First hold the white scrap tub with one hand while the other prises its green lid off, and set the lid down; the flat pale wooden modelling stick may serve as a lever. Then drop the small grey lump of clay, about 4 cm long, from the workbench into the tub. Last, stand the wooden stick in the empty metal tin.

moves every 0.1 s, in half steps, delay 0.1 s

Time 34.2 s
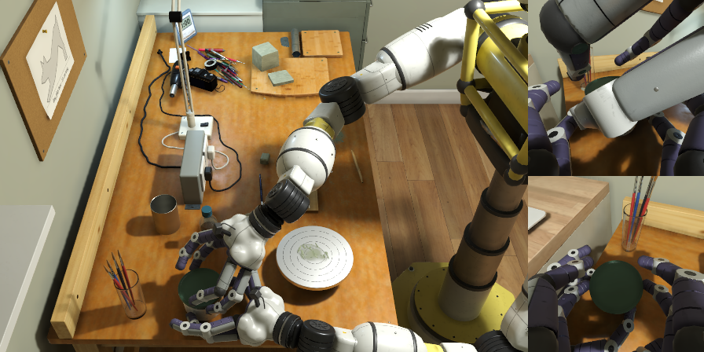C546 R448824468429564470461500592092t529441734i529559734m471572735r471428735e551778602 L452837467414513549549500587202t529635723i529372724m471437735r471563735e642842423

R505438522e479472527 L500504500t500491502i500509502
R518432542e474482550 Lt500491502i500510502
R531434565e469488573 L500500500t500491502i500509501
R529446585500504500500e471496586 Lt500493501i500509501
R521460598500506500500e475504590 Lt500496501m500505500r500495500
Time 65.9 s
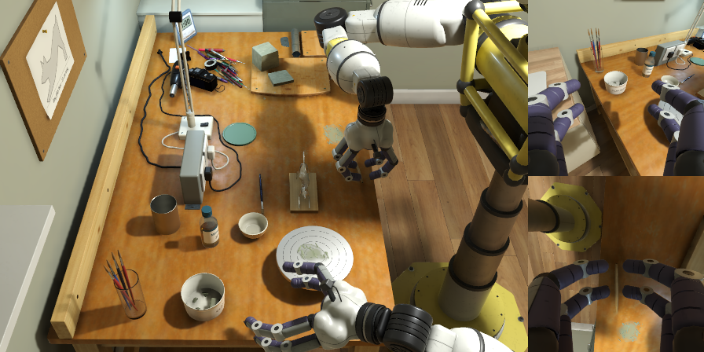C546 R572846591500600501401500485025t529474711i529525710m471525710r471475711e551777705 L501804440420541545549500587151t529588734i529411734m471412734r471589734e673818380

R500524500
R500514500
R500506500
hold
hold
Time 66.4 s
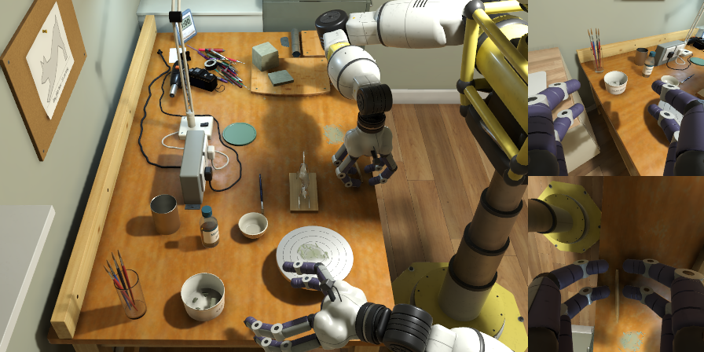C546 R573851591500600500401500485025t529474711i529525710m471525710r471475711e552780706 L501804440420541545549500587151t529588734i529411734m471412734r471589734e673818380

R500502500
R500506500
R500508500
R500510500
R500510500
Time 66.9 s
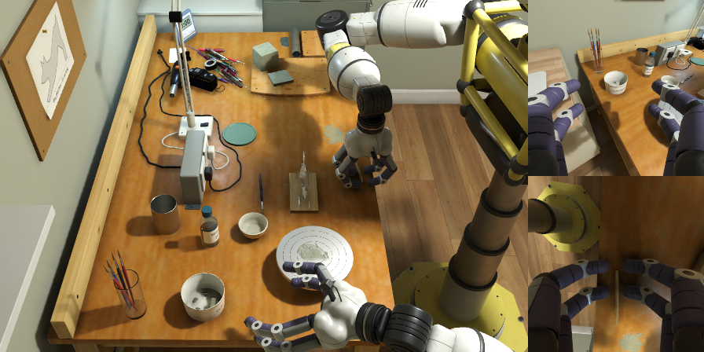C546 R573853591500600500401500485025t529474711i529525710m471526710r471475711e552780706 L501804440420541545549500587151t529588734i529411734m471412734r471589734e673818380

R500500500
hold
hold
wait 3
Rt500505500i500497500m500497500r500503500
Rt500506500i500495500m500495500r500505500
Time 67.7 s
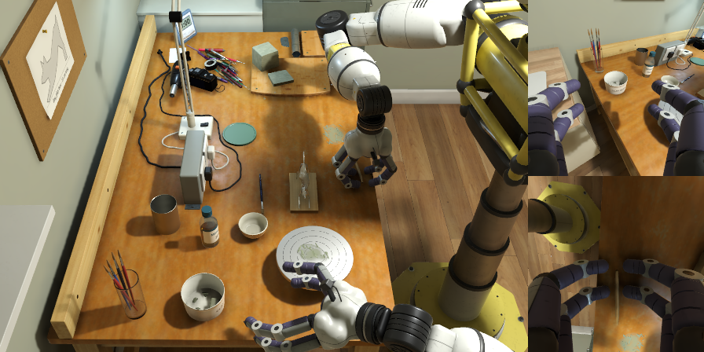C546 R573853591500600500401500485025t529475711i529525710m471526710r471475710e552780706 L501804440420541545549500587151t529588734i529411734m471412734r471589734e673818380

hold
R500502500t500503500i500495500m500495500r500505500
Rt500503500i500495500m500495500r500505500
R498502500m500495500r500505500
Rt500503500i500495500m500495500r500505500
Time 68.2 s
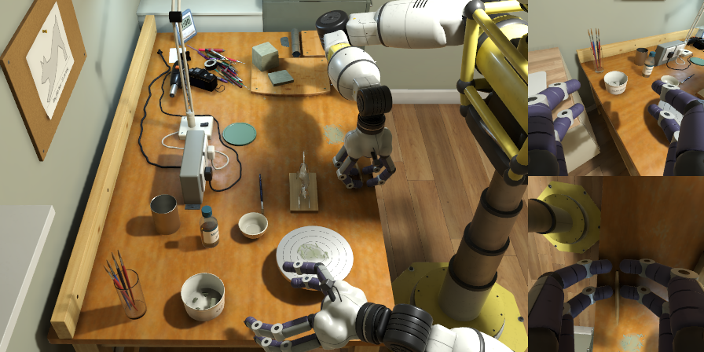C546 R573853591500600500401500485011t529482710i529519710m471519710r471481710e552780706 L501804440420541545549500587151t529588734i529411734m471412734r471589734e673818380

Rt500503500i500495500m500495500r500505500
Rt500504500m500495500r500505500
Rt500504500i500495500m500500501r500500501
Rt500504500i500496500m500501500r500499500
Rt500504500
